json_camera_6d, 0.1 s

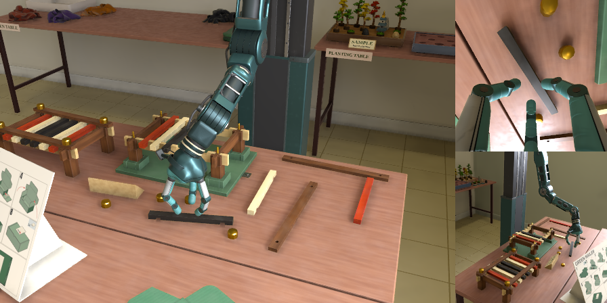R -97 138 1164, 1 88 47, 92 -18 33, 42, tips 0 -30 153, 25 15 152, -25 14 152. Base. Camera 1466, 0 -88 -47
{"arm": {"position": [-0.097, 0.138, 1.164], "rotation": [-0.380, -0.434, 0.816, 0.925, -0.185, 0.333], "gripper": 0.042, "thumb": [0.000, -0.030, 0.153], "index": [0.025, 0.015, 0.152], "middle": [-0.025, 0.014, 0.152]}, "base": [0.000, 0.000, 0.000]}

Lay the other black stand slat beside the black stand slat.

{"arm": {"position": [-0.098, 0.159, 1.177], "rotation": [-0.380, -0.434, 0.817, 0.925, -0.184, 0.332], "gripper": 0.042, "thumb": [0.000, -0.030, 0.153], "index": [0.026, 0.015, 0.152], "middle": [-0.025, 0.015, 0.152]}, "base": [0.000, 0.000, 0.000]}
